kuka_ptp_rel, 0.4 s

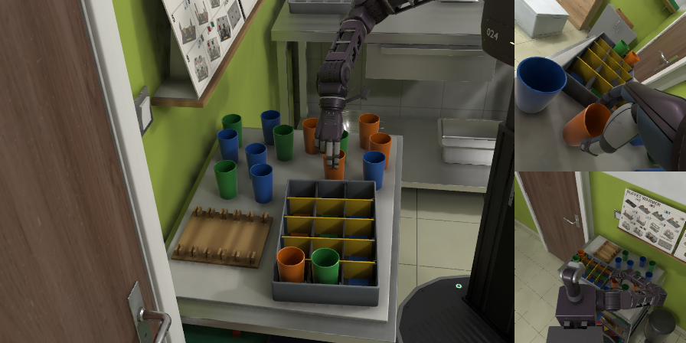R joints 28 61 -58 106 67 -38 -17, 415 -194 91, 0 0 -100, 61 79 0, 53, tips 13 6 105, 20 74 106, 5 70 106, -8 34 55, -18 33 50. Torso joints 850. Base. Camera 1060 858 934, -31 -75 -58, -90 43 -7

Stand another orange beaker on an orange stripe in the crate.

GRIP(34.7)
SET_thumb({thumb_x 0.4, thumb_y 11.0, thumb_z -1.0})
SET_index({index_x -1.1, index_y -3.0, index_z 0.0})
SET_middle({middle_x 0.0, middle_y -4.2, middle_z -1.8})
SET_ring({ring_x 0.1, ring_y -0.2, ring_z -2.5})
SET_little({little_x -0.2, little_y 0.0, little_z -1.2})
